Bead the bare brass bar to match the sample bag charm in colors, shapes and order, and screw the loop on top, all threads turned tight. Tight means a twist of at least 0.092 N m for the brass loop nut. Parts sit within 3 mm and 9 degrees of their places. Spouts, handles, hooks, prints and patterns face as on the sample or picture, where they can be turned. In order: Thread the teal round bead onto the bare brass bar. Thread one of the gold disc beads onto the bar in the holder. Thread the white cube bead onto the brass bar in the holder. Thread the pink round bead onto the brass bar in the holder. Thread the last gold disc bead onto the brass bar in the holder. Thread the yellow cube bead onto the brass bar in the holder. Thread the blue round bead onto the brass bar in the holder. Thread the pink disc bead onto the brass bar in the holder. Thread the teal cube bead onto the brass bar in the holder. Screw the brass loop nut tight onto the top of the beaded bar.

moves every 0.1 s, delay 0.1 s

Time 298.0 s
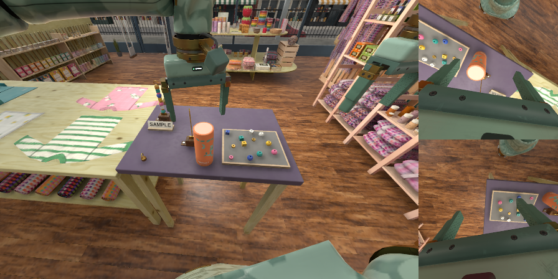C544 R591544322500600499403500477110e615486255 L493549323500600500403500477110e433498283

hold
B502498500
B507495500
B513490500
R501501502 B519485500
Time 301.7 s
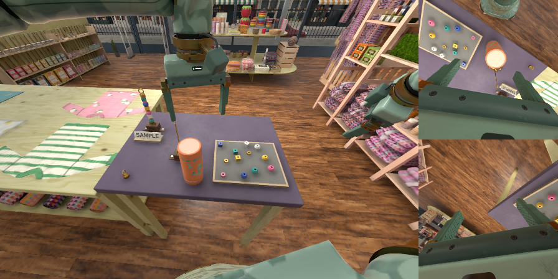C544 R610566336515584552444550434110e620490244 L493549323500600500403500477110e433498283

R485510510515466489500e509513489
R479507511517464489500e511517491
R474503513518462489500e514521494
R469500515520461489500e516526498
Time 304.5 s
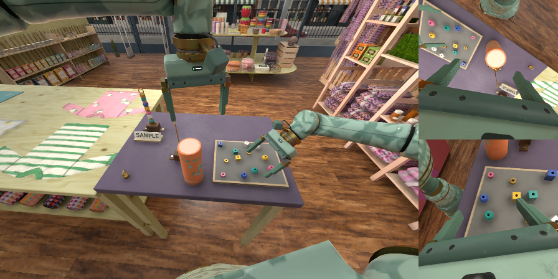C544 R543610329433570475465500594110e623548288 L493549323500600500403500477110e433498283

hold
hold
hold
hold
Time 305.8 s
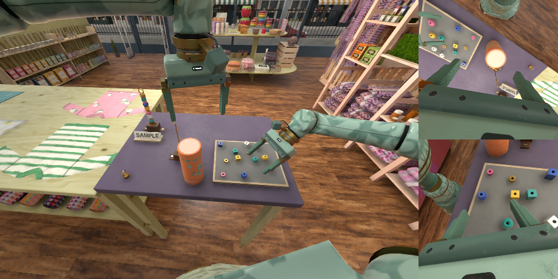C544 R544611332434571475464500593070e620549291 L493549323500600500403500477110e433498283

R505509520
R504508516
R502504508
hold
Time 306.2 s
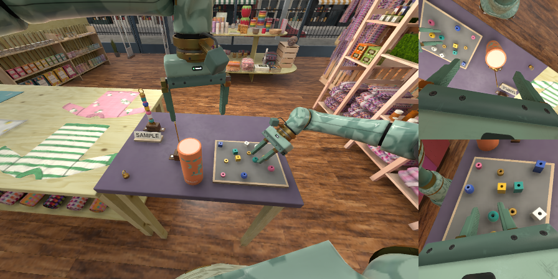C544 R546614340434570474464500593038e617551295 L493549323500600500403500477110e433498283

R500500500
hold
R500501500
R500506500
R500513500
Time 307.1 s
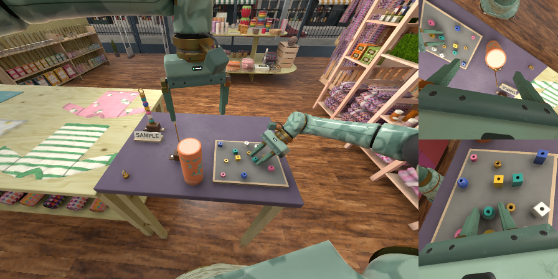C544 R546620341434570474464500593038e615554296 L493549323500600500403500477110e433498283

R500503499500500499500
R500503499500500499483
hold
hold
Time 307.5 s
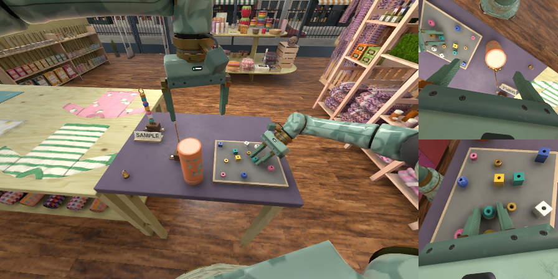C544 R546620341434571474464500593024e615554297 L493549323500600501403500477110e432498284

hold
R499503501501500500496
hold
hold
R499490501 L486503501500500500487
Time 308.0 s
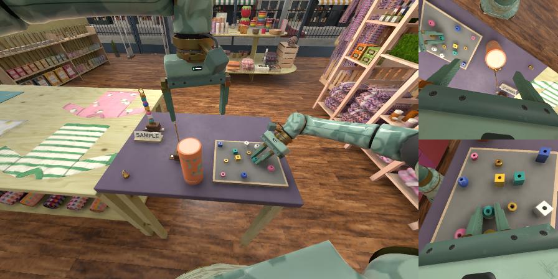C544 R546620341434570474463500593024e615554297 L493549323500600501403500477110e432498284

R498476501 L471507501500499500468
R490461501 L458509500500494500500
R481455500 L452510499500488500486
R470459501 L454510499499484500500
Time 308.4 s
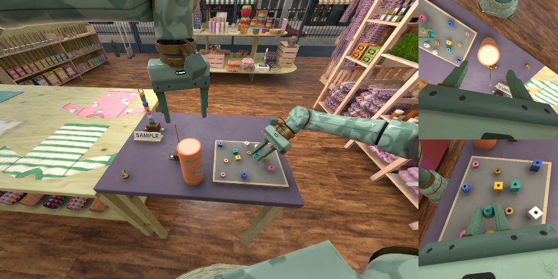C544 R544609341434571475464499593024e617549296 L481552323500600501404500472065e419500281

R459465504 L459509500499483500486
R454470505499500500500 L462509501500482500500
R452471504e477492522 L463510500500481500488
R452471504e475490522 L463512499500481501500
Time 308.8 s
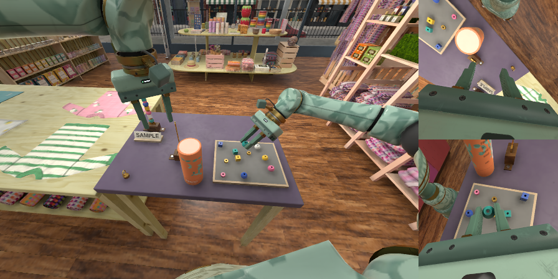C544 R527595342435571474464501593024e609546303 L463556323500600501414501448039e405502276

R452471504500500501500e473490522 L464514499499482501500
R453472504 L466517499499482500500
R452473504 L467520499500481500500
R452473504 L469522498500481500500
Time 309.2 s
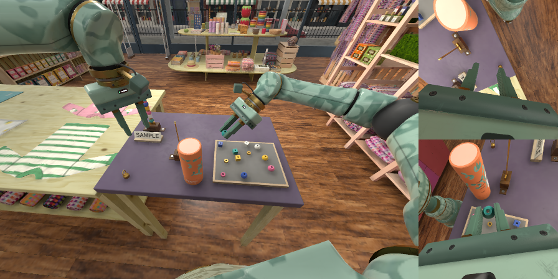C544 R507583344435571474464501593024e596542313 L448562323500600500432500427038e395507272

R452474503 L471524497500482500500
R452477504 L474527497500482500500
R454480504 L476530498500482501500
R462486503 L477534497500483501500
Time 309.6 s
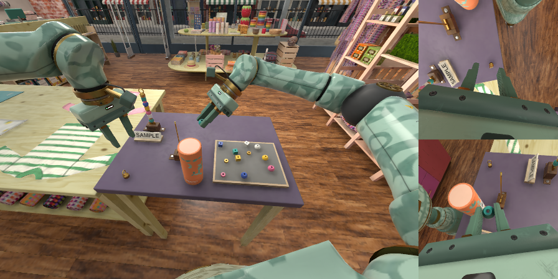C544 R487573346435571474463500593024e580538320 L436573323500600500454500411038e387514268

R472491502 L479536497500485500500
R485495501 L484532496500490500500
L490525497
L495514498
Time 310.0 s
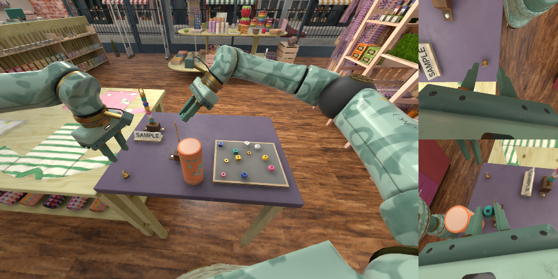C544 R477570347435571475464500593024e573536321 L428588322500600500471500404038e383521266

hold
hold
hold
hold
L501499500500499500500
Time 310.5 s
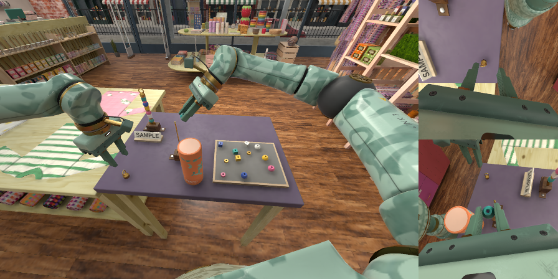C544 R477570347434571475464500593024e573536321 L427590322500600500471500404038e382522266

R501500500
hold
L500499499
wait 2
R489500500
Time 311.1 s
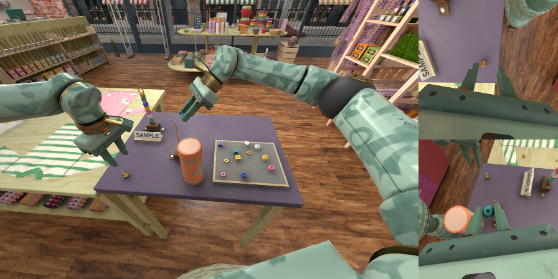C544 R477570347434571475464500593024e573537321 L428590322500600500472500404038e382522266

R479500501
R477502501
R484503501
R493504500
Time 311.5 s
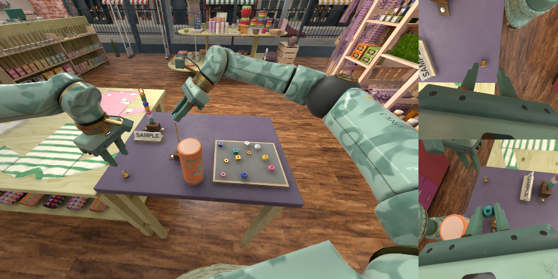C544 R469571348435571474464500593024e566537322 L428590322500600500472500404038e383522266

R498505500
R500506499
R500508499
R500510499
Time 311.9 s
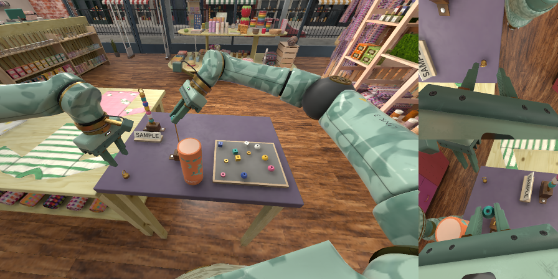C544 R468574348434571475464500593024e565538322 L428590322500600500472500404038e382522266

R500512500
R500517500
R500524500
R500532500
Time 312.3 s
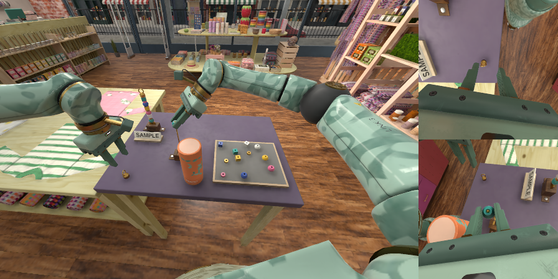C544 R468581348434571475464500593024e565542322 L428590322500600500472500404038e382522266

R500538499
R501540499
R501540500
R500538500
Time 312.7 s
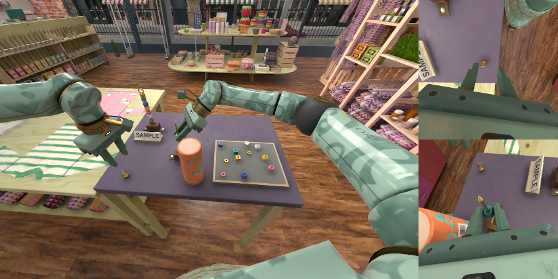C544 R468598348434571474463500593024e564551321 L428590322500600500472500404038e382522266

R500535500
R501527500500501500500
R501518500
R500510499
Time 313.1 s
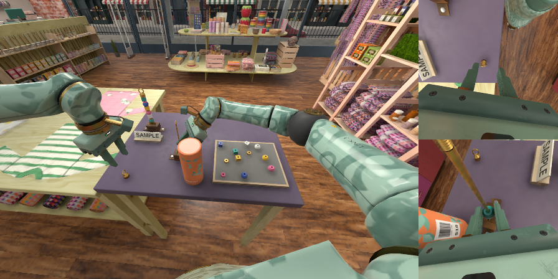C544 R468610348434571474464500593024e563558320 L428590322500600500472500404038e382522266

R500504499500500500513
hold
hold
hold
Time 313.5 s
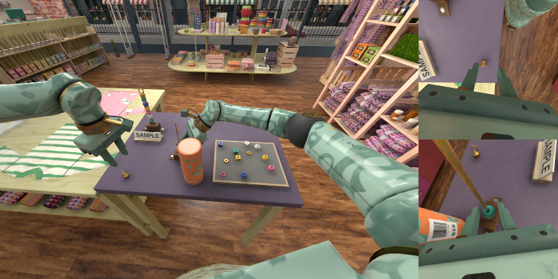C544 R468611348434570474464500593037e562559320 L428590322500600500472500404038e382522266

hold
hold
hold
R508494503
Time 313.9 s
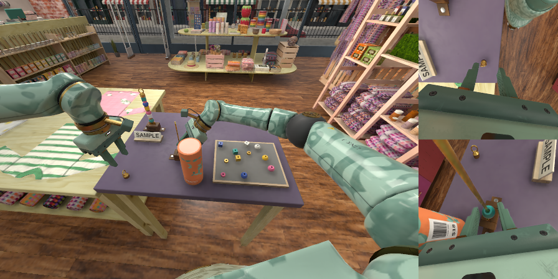C544 R468611348434571474464500593037e562559320 L428590322500600500472500404038e382522266

R518489506
R530486507
R539487504500500500494
R545494495
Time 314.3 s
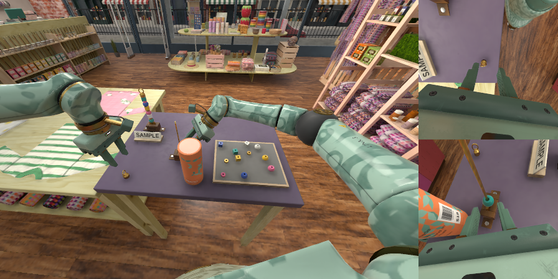C544 R479606350434571475464500593031e572556320 L428590322500600500472500404038e382522266

R548503486
R549509482500499500500e546498485
R549510482
R546512484
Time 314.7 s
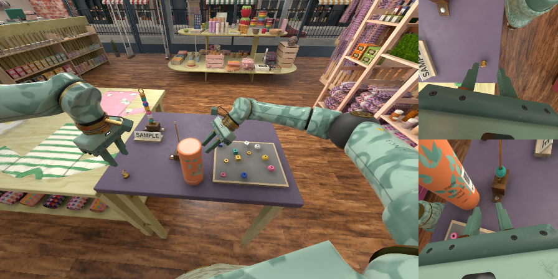C544 R500608344434570475464500593031e591555314 L428590322500600500472500404038e382522266

R543514486500500499500
R535512490
R525509494
R513506496
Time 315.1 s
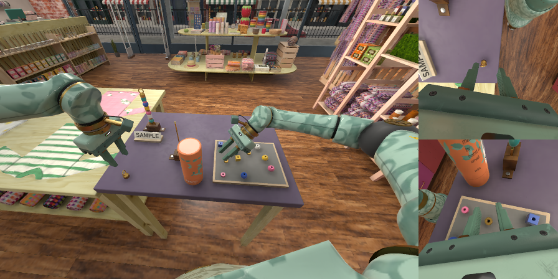C544 R514613340434571475464500593031e603556307 L427590322500600500472500404038e382522266

hold
hold
hold
R501506500
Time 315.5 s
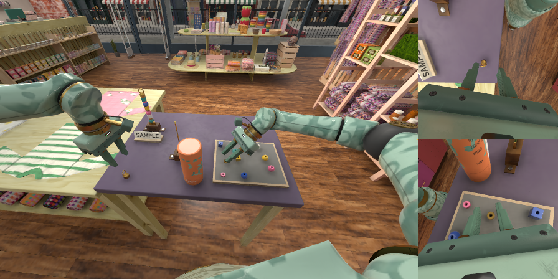C544 R516614340434571475464500593031e603556306 L428590322500600500472500404038e382522266

R501512500
R501514500
R500511500
R500507500
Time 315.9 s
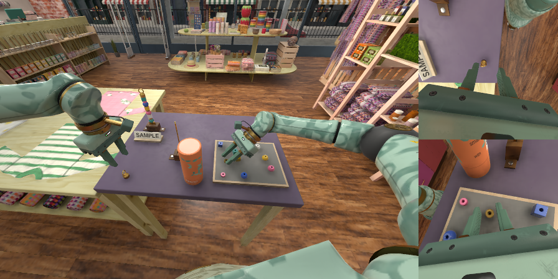C544 R516619340434571474464500593031e602558306 L428590322500600500472500404038e382522266

R500503500
hold
hold
R500500499500500500483
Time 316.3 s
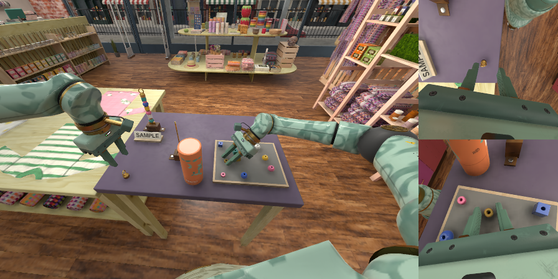C544 R516620340434571474464500593031e602559306 L428590322500600500472500404038e382522266

hold
hold
hold
R500499500500500500496
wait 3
R500487499
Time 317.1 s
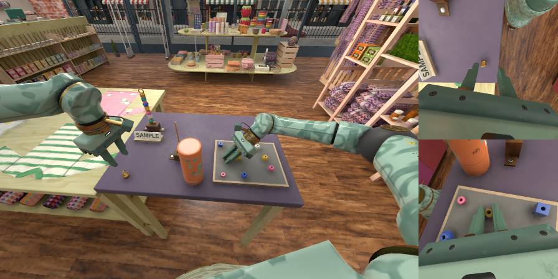C544 R516620340434571474464500593017e602559306 L428590322500600500472500404038e382522266

R499473499
R495461500
R489454501
R480452504
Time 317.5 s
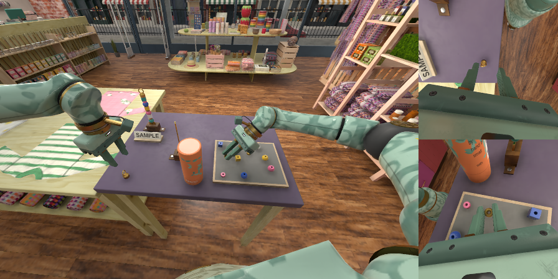C544 R514608340434571475464500593017e603553307 L427590322500600500472500404038e382522266

R471454505
R466457506
R465459507500499501500e474481517
R464459507
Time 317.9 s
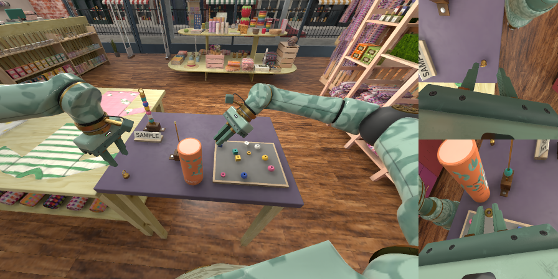C544 R502589343435571474464500593017e595545314 L428590322500600500472500404038e382522266

R462461507
R461466507
R461472507
R467480506
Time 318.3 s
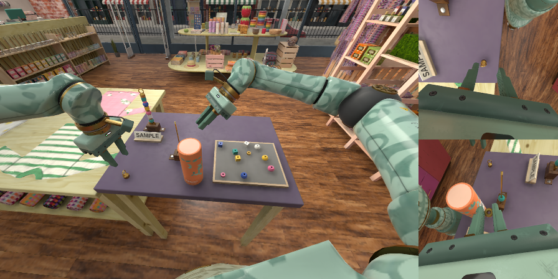C544 R486574346435571474463500593017e580539320 L428590322500600500472500404038e382522266

R474488505
R486495503
hold
hold
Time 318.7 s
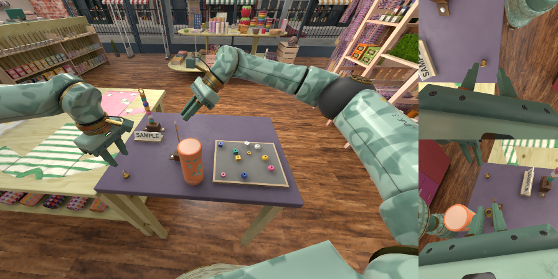C544 R477570348434571474463500593017e573537321 L428590322500600500472500404038e383522266

hold
R488500499
R477500500499500500500
R477501500
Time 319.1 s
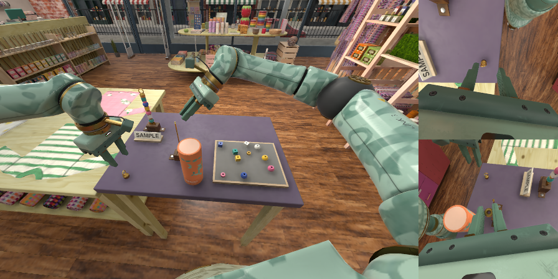C544 R474570348434571474463500593017e569537322 L427590322500600500472500404038e382522266

R484502500
R493504500
R498504500
R500506499
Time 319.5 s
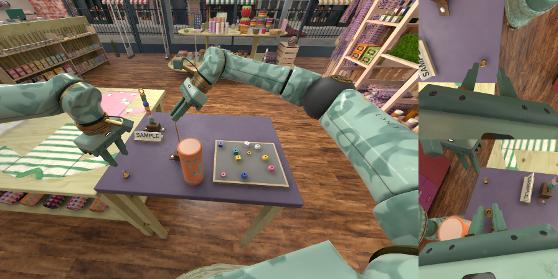C544 R469572348434571474464500593017e565538322 L428590322500600500472500404038e382522266

R499507499
R500510499
R500512500
R501519500
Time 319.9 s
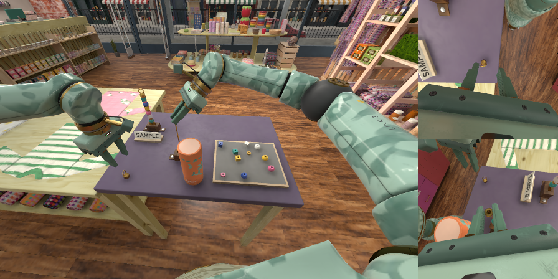C544 R468575348434571474463500593017e565540322 L428590322500600500472500404038e382522266

R500527500
R500536500
R500542499
R500543499
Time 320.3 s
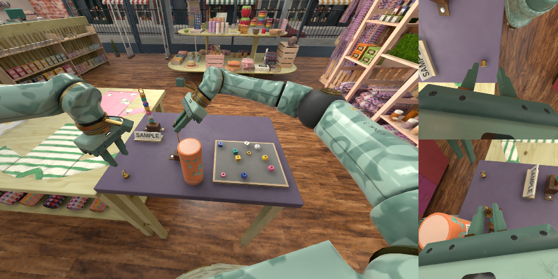C544 R468588348434571474463501593017e565548322 L428590322500600500472500404038e382522266

R500540500
R501532500
R501523500
R501512499
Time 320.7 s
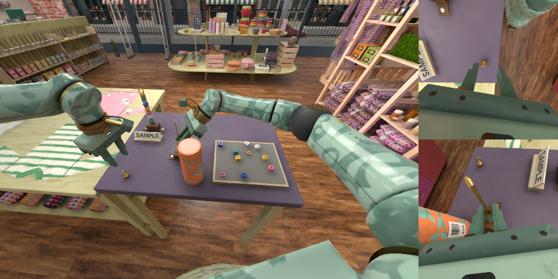C544 R468603348434570473463501593017e563556321 L428590322500600500472500404038e382522266

R500504499501501500513
hold
hold
hold
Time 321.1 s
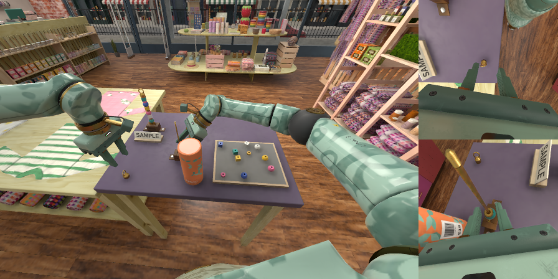C544 R468606348434571475464500593030e563556321 L428590322500600500472500404038e382522266

hold
hold
R511499504
R522498508
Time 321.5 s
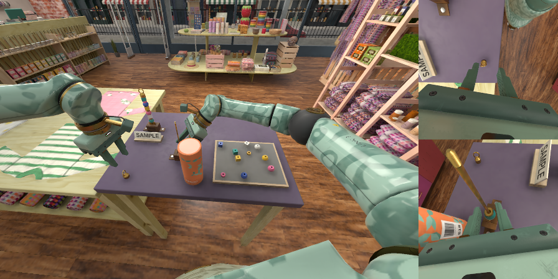C544 R469605348434571475464500593030e564556321 L428590322500600500472500404038e382522266

R535498511500501500500
R543499512500503500500
R544501511500509500500
R540502508500515499500
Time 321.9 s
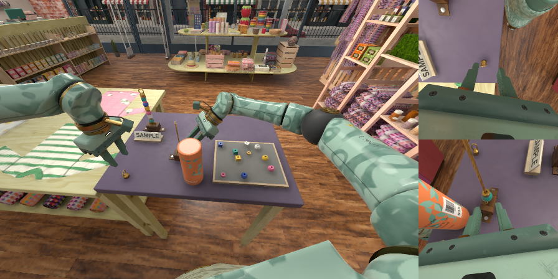C544 R484605353433571477467500595030e578556318 L428590322500600500472500404038e382522266

R535502506499518499500
R531502506499519500503
R528502506500519500500
R528502506500518500500
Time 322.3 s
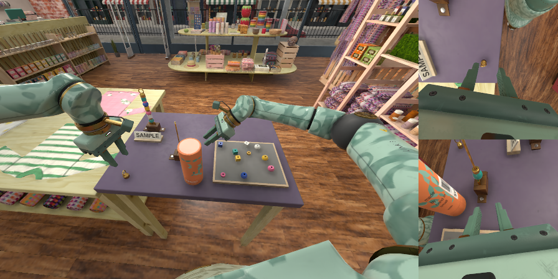C544 R498606356430571495493500600033e594555312 L428590322500600500472500404038e382522266

R529502506500518500500e528493485
R529503506500519500500
R529502505500519500500
R529502505500519500500
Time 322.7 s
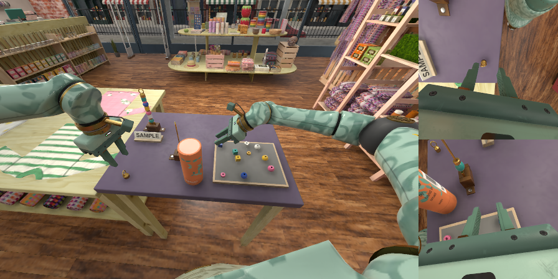C544 R510608359431571515521500598033e605553306 L427590322500600500472500404038e382522266

R528503505500519500500
R528503505500518500500
R529504505499518500500
R530504506499519500500
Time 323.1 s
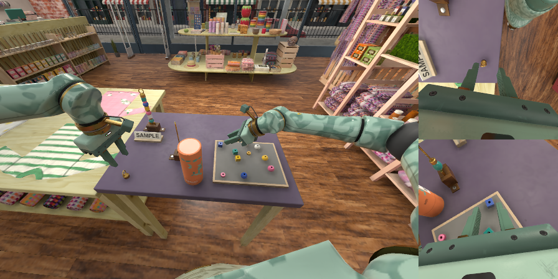C544 R522609361437571533546500589033e613551299 L428590322500600500472500404038e382522266

R534507507500518500500
R538509507500515500500
R535509506500509500500
R527508505
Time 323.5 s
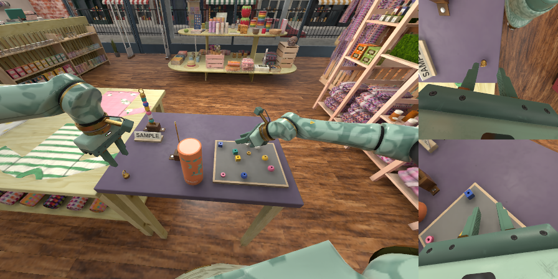C544 R536612364447571546565500576033e619551293 L428590322500600500472500404038e382522266

R515505503
hold
hold
hold
